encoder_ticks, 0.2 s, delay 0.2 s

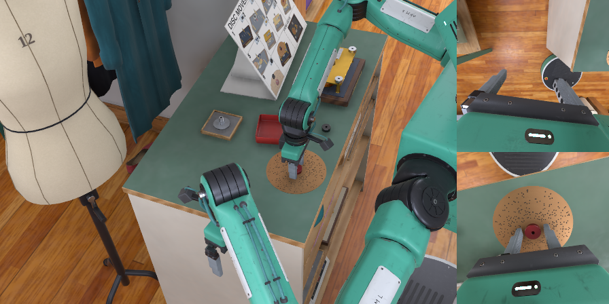R joints 102 6 -111 106 -84 68 86, 441 73 13, -1 0 -100, -19 98 0, 46. L joints -51 84 79 125 104 -115 33, 348 488 224, 0 0 -100, 0 -100 0, 110. Torso joints 607. Base. Camera -75 965 1209, 44 -52 -73, -82 -57 -9
3205,2113,782,3259,1096,2818,3029,46,1473,3004,2951,3472,3234,734,2421,110,607,0,0,2048

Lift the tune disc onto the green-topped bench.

3226,2126,801,3269,1120,2836,3038,46,1474,3004,2952,3473,3234,734,2422,110,608,0,0,2048
